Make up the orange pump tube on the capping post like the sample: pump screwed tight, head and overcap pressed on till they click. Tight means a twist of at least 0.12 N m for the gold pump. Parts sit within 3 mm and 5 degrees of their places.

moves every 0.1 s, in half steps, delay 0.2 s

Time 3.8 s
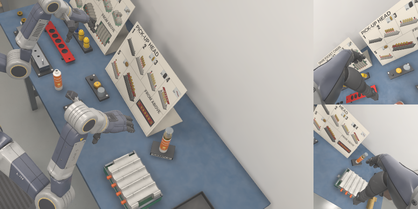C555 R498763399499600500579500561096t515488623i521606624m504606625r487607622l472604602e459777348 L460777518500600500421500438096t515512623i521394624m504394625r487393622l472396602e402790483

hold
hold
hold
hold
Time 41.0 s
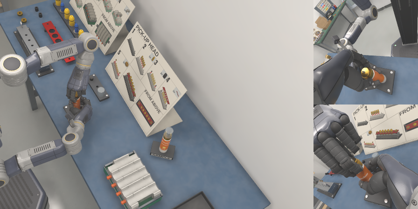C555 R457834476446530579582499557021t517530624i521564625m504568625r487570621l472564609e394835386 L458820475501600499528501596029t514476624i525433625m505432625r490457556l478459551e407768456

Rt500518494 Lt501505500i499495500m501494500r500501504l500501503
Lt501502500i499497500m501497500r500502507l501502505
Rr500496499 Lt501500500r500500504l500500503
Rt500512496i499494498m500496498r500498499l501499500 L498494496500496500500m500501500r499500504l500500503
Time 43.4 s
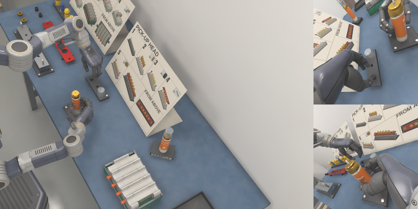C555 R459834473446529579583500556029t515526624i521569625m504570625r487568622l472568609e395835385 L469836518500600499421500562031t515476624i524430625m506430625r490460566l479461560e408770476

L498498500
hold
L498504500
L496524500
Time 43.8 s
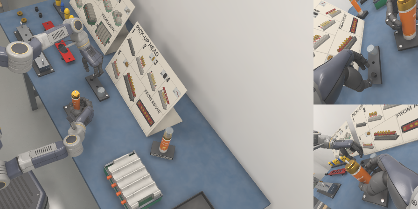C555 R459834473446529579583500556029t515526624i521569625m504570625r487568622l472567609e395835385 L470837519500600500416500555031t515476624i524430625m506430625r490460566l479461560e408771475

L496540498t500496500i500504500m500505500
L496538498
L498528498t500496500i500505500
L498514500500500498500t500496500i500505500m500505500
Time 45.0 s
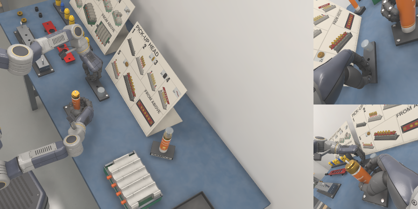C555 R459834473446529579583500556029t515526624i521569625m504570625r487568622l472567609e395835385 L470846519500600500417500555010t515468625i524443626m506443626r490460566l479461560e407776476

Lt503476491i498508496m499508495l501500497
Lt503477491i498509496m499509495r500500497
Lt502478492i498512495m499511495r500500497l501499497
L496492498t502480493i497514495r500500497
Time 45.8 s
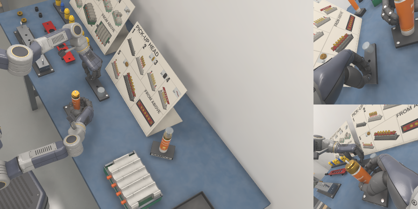C555 R459834473446529579583500556029t515526624i521569625m504570625r487568622l472567609e395835385 L469842518500600500417500555006t515465624i524444626m505446625r490460560l479460555e408775475

L480438434500502502500e498462430
Rt501520494m500494498r501496499 L480438432
L480440430m500509496r499499499l500499499
L478440428
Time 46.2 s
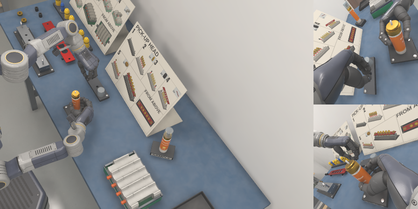C555 R459834473446529579583500556029t515526624i521569625m504570625r487568622l472567609e395835385 L466828505500600500417500556006t515465624i524444626m506445625r491459557l479459552e408766461

L477444426
L478446428500502500500r500499499l500499499e475470438
L480452430e471470439
L480462436e472476449
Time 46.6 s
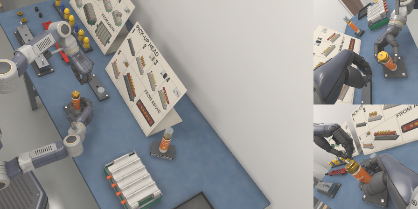C555 R459834473446529579583500556029t515526624i521569625m504570625r488568622l472567609e395835385 L461815489500600500417500556006t515465624i524444626m506445625r490458557l478459552e404760444

L483478448
L487490463
L494496481
hold
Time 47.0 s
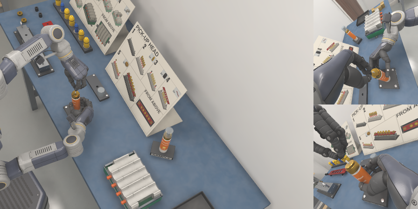C555 R459834473446529579583500556029t515526624i521569625m504570625r488568622l472567609e395835385 L458809476501600500417500556006t515465624i524444626m506445625r490458556l478458551e398755431

hold
L498506502
L500514502
L500514502
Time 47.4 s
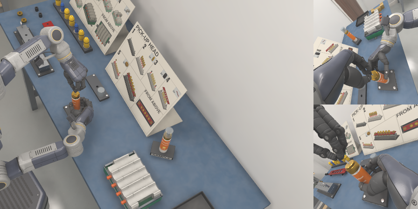C555 R459834473446529579583500556029t515526624i521569625m504570625r488568622l472567609e395835385 L458808475500600500417500556006t515465624i524444626m506445625r490458556l478458551e396755429

L498510500
L496508500
L496508500
hold
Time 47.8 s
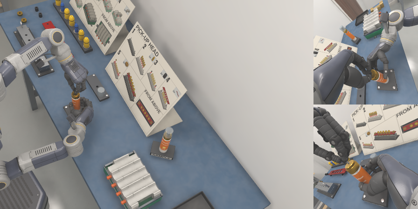C555 R459834473446529579583500556029t515526624i521569625m504570625r488568622l472567609e395835385 L458812475500600500417500556006t515465624i524444626m506445625r490458556l478458551e397757430

hold
hold
L498506502
L498512502
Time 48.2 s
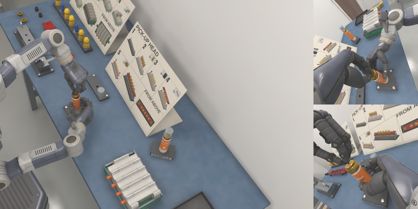C555 R459834473446529579583500556029t515526624i521569625m504570625r488568622l472567609e395835385 L458812475500600500417500556006t515465624i524444626m506445625r490458556l478458551e397757430

L496516500
L496520500
hold
Lm500507497r500499500
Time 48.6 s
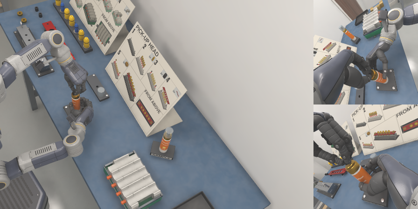C555 R458834473446529579583500556029t515526624i521569625m504570625r488568622l472567609e395835385 L458814475501600500417501556006t515465624i524444625m506446625r490458556l478458551e397758430

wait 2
L496508502t501489497i499506498m500504499
L496502502t499500500i500501500m499500500r500501500
Lt500502500i500499500m500499500
Lt500503500i499497500m500498500
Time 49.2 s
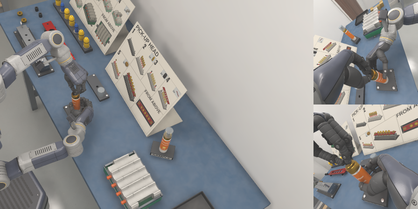C555 R458834473446529579583500556029t515526624i521569625m504570625r488568622l472567609e396835385 L458814475501600500417501556006t515466624i524444625m506445625r490457556l478458551e397758430

Lt500503500i500496500m500496500
Lt500507500i500491500m500490500r500501502l500501501
Lt500504500m500489500l501502505
Lm500493500r500501506l500502503
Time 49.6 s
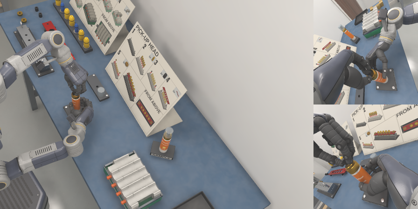C555 R459834473446529579583500556029t515526624i521569625m504570625r488568622l472567609e395835385 L458814475500600500417500556012t515469624i524441626m506443625r490458556l478458551e397759430

Ll501502506
L498498500
Lr500500502l501501504e504516504
Lr500500502l500500502e502544504
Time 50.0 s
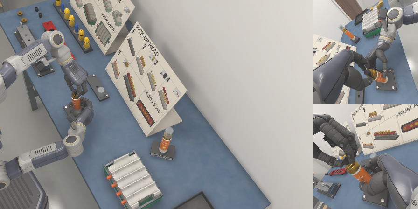C555 R459834473446529579583500556029t515526624i521569625m504570625r488568622l472567609e395835385 L458814475500600500417500556025t515473624i524433626m506433625r490459561l478460555e397759430

Lr500500502e500560504
Lt500501500m500499500r500500502l500500501e499558508
L498486500498492500500t500509500i500491499m500491500r500500502
L500464502498478500500t500513500i500488499m500488500
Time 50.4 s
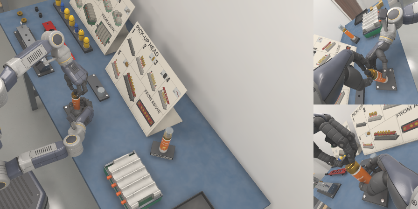C555 R459834473446529579583500556029t515526624i521569625m504570625r488568622l472567609e395835385 L458814475500600500417500556025t515473624i524433626m506433625r490459564l479461559e396766430

L513474515500468500500i500489500e496506496
L533508537502466500500e508524519
L548536550500466500500m500498500
L551548553500466500500
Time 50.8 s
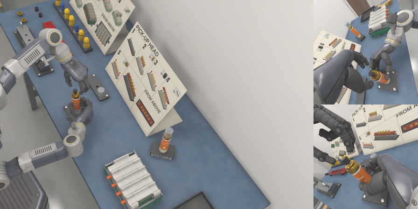C555 R459834473446529579583500556029t515526624i521569625m504570625r488568622l472567609e395835385 L459809475500600500412500547043t515482624i524424625m506424625r490459566l479461560e396770429

L550552551500466498500
L548554548500466498500
L544554546500466498500e511518531
L540550544500466498500e509516529
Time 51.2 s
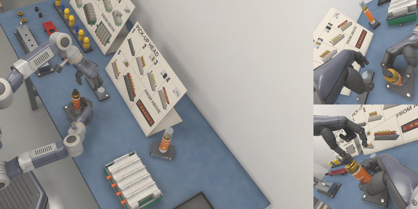C555 R459834473446529579583500556029t515526624i521569625m504570625r488568622l472567609e395835385 L471819487500600500402500519051t515486624i524420626m506421625r490459566l479461560e399775436

L535542537502466498500e506516523
L528534529502466498500
L517522516500474498500
L505508507
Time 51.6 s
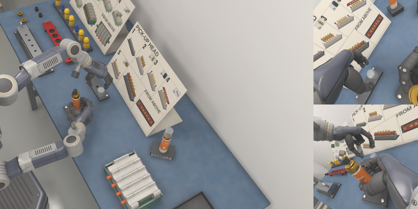C555 R459834473446529579583500556029t515526624i521569625m504570625r488568622l472567609e395835385 L481830497500600500400500493051t515486624i524420626m506421625r490459566l479461560e401779443

Rt502520494i500492498m500494499r500496499
hold
hold
L496514500
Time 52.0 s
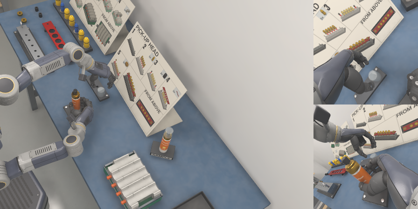C555 R459834473446529579583500556029t515526624i521569625m504570625r488568622l472567609e395835385 L483833499500600499402500481051t515486624i524420626m506421625r490459566l479461560e401780444

L496536500t500498500i500501500
L496544500t500494500i500505500m500505500
L496538502500498500500
L496524502i500506500
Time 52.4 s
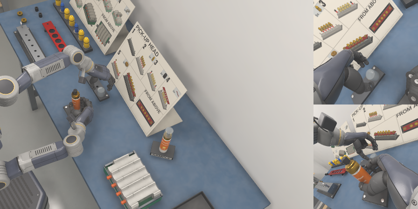C555 R459834473446529579583500556029t515526624i521569625m504570626r488568622l472567609e395835385 L483838499500600500402500482050t515485624i524421626m506421625r490459566l479461560e401783444

L498508500t500496500i500506500m500504500
Li500506500m500504500
Lt500497500i500506500m500504500
Lt500496500i500506500m500504500
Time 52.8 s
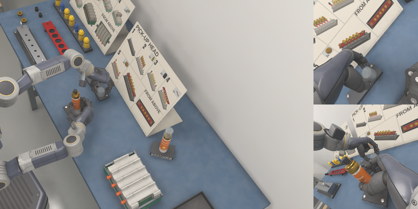C555 R459834473446529579583500556029t515526624i521569625m504570626r488568622l472567609e395835385 L483843499500600500402500481037t515479624i524428626m506427625r490459566l479461560e400785445

Lt500496500i500506500m500504500
Lt500501500i499501499m500504500
Lm500504500
Li499500499m500504500
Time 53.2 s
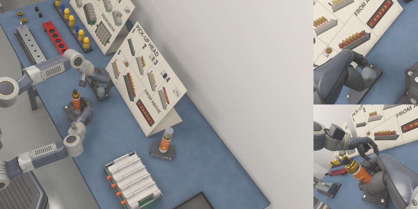C555 R459834473446529579583500556029t515526624i521569625m504570626r488568622l472567609e395835385 L483843499500600500402500481030t514477625i525433626m506432625r490459566l479461560e400785445

Lm500502500
Lt501488498i500504499m500503499r500500499l500500499
Lt502479495i499508498m500506497r500500497l501500497
Lt501483496i499507498m500505497
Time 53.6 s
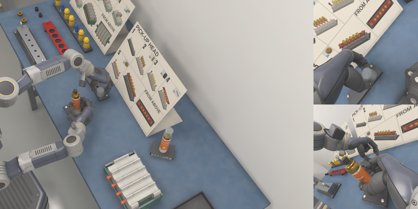C555 R459834473446529579583500556029t515526624i521569625m504570626r488568622l472567609e395835385 L483843499500600500402500481031t514480624i523433625m506435625r490459566l479461560e400785445

L494482497t501483496i499509498m500508497r500500497e503488494
L491456493r500500497l501500497e503476486
L482434482t502483496e497472472
L466422471t502482496r500500497e490468457
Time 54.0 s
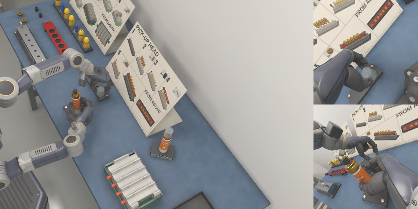C555 R459834473446529579583500556029t515526624i521569625m504570626r488568622l472567609e395835385 L482840499500600500402500481027t514476624i524434625m506434625r490459562l479461557e400784444

L457416462t502480495i498510497m499509496r500500497l500500498
L454416456t503478494i498511497m499510496l500500498
L452418454t503476493i498512496m499511495r499499497l500499498
L448420453e472464449
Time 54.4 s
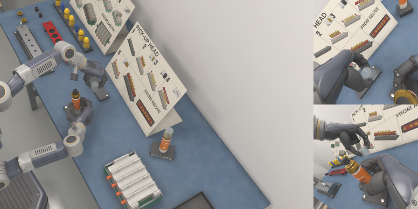C555 R459834473446529579583500556029t515526624i521569625m504570626r488568622l472567609e395835385 L475823492501600500402501481027t514476624i524434625m506435625r491460559l479461554e397778435

L448424453m500511496l500499499e470462451
L448432451
L454456458
L463488467m500510496r500499499l500499499
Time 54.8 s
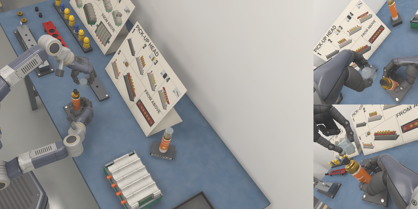C555 R459834473446529579583500556029t515526624i521569625m504570626r488568622l472567609e395835385 L464806481501600500402501481026t514476624i524434625m505435624r490459557l479460552e390771423

L476504480
hold
hold
L498502500
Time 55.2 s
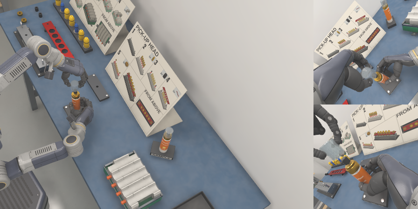C555 R459834473446529579583500556029t515526624i521569625m504570626r488568622l472567609e396835385 L458803475501600500402501481026t514476624i524434625m506435625r490458556l478459551e384771416

L498512500
L498524500
L500528502e498508500
L500528502
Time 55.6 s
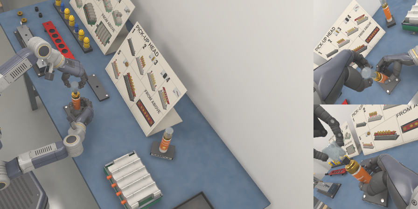C555 R459834473446529579583500556029t515526624i521569625m504570626r488568622l472567609e395835385 L458805475500600500402500481026t514476624i524434625m506435625r490458556l478459551e384771416

L498520500
L496512500
L496508500
L498508500
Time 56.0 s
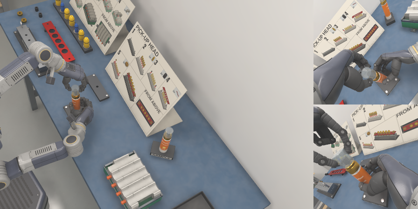C555 R459834473446529579583500556029t515526624i521569625m504570626r488568622l472567609e395835385 L458810475500600500402500481026t514476624i524434625m506435625r490458556l478459551e383774416

hold
hold
hold
L496506502
L496514502
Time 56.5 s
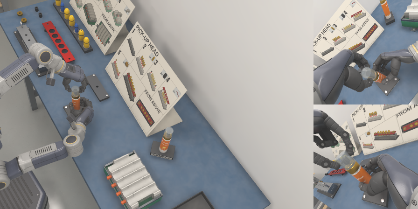C555 R459834473446529579583500556029t515526624i521569625m504570626r488568622l472567609e395835385 L458812475500600500402500481026t514476624i524434625m506435625r490458556l478459551e383775416

L498518500
L496522500
L496522500
hold
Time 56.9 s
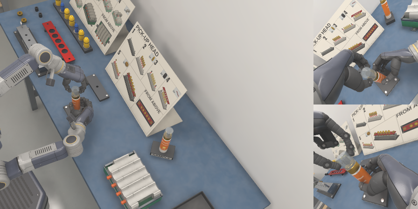C555 R458834473447529579583500556029t515526624i521569625m504570626r488568622l472567609e396835385 L458813475501600500402501481026t514476624i524435625m506435624r490458556l478459551e383776416

hold
Rt501510498i500496499m500496499r500498499 L496510500t501487497i499505499m500505499
Rt499500500i500499500m500499500r500499500 L496504500t500499500i500499500m500500501
Rt500499500i500502500m500502500r500502500l500502500 L498504502t500502500i500499500m500499500
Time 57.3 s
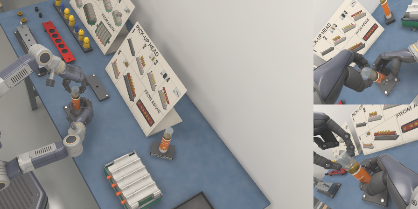C555 R458834473446529579583499556029t515526624i521569625m504570626r488568622l472567609e396835385 L458813475501600500402501481026t514476624i524435624m506436624r490458556l478459551e382776416

Rt500498500i500503500m500503500r500503500l500503500 Lt500503500i500497500m500497500
Rt500497500i500504500m500504500r500504500l500505500 Lt500503500i500496500m500496499
Rt500494500i500505500m500505500r500507500l500509500 L496500500t500506500i500493500m500491500r500501502l500501501
Rt500494500l500508500 Lt501504500i500493501r500503503l501503503
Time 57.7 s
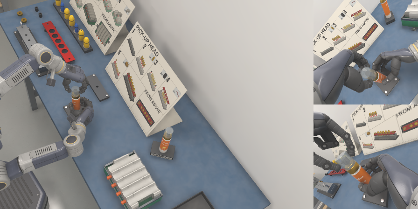C555 R459834473446529579583500556034t515523624i521572625m504572626r488570622l472569609e396835385 L459813475500600500402500481031t514479624i524433625m506434624r490458556l478459551e383776416

Rt500496500i500502500l500506500 Lt501502500m500494501r500501506l500502505
Rm500500499 L496498500m501497501
L496494500t500503500i500496500m501496501r500500504l500500503
L496474500t500506500i500493500m500493500r500500502
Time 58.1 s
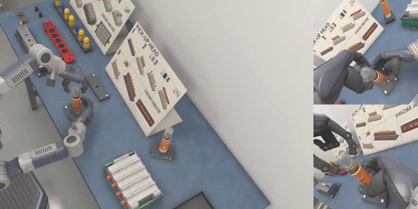C555 R459834473446529579583500556044t515518624i521576625m504577626r488576622l472578609e396835385 L458813475500600500402500481043t515483624i524425625m506425625r490460559l479461554e383776416

R498498498t500496500i500504500m500504500r500504500l500504500 L494450499m500494500r500500502l501500502e508472501
R507494487t500491500i500509500m500509500r500509500l500509500 L488432499r500500502e506458497
R517490471 L480422498r500500502l501500502e503458494
R526484458 L468424495r500500502e497464492
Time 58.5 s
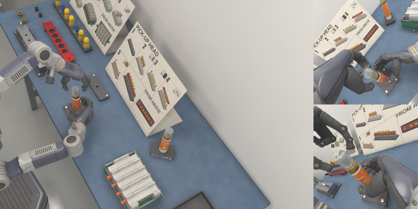C555 R459834473446529579583500556044t515517624i521576625m504576625r488577622l472579609e396835385 L458810475500600500402500481052t515487624i524420626m506420625r490460563l478461557e383773416

R533480447 L459434492l500500501e491466489
R535478443e537498463 L457450492e487472487
R533478447 L463464493
R528482456 L478480498
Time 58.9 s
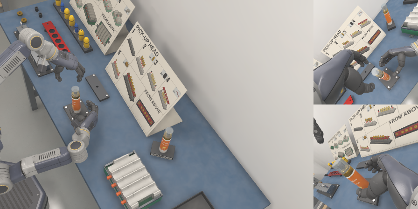C555 R465831464446529579583500556062t515509624i521585625m504585625r488585622l472588609e400834381 L452792474500600500402500481056t515489624i524418626m506418625r490460566l479461559e382765414

R521486466
R510492483
R500496496
hold
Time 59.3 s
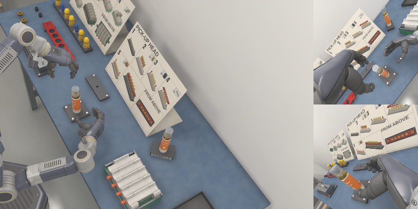C555 R472827454446529579583500556062t515508624i521585625m504585625r488586622l472588609e406834375 L447787473500600500402500481057t515489624i524418626m506418625r490460566l479461559e380762412

hold
R498498500
hold
hold
hold
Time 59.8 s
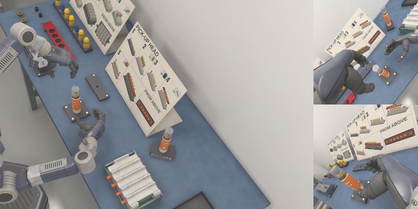C555 R472827454446529579583500556062t515508624i521585625m504585625r488586622l472588609e407833374 L447787473500600500402500481057t515489624i524418626m506418625r490460566l479461559e380762412

hold
hold
hold
hold
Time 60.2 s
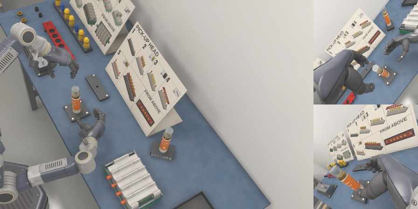C555 R472827454446529579583500556062t515508624i521585625m504585625r488586622l472588609e407833374 L447787473500600500402500481057t515489624i524418626m506418625r490460566l479461559e380762412

hold
hold
hold
hold
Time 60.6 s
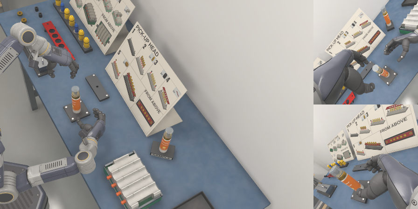C555 R472827454446529579583500556062t515508624i521585625m504585625r488586622l472588609e407833374 L447787473500600500402500481057t515489624i524418626m506418625r490460566l479461559e380762412

done
